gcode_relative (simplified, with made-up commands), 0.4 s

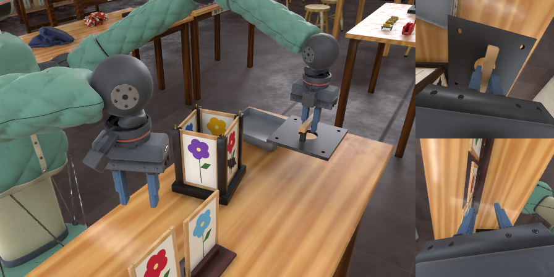R 817 16 246, 0 0 -100, -80 -61 0, 42. L 819 567 162, -1 -1 -100, 98 20 -1, 16. Camera 1254 -232 657, -62 59 -52, 70 71 -2

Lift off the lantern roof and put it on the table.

T1 G91 G1 X28.1 Y-11.2 Z-9.6 A0.0 B0.1 C-16.4 S31.6
T2 G91 G1 X9.9 Y12.5 Z-86.9 A0.0 B0.2 C-0.6 S0.4
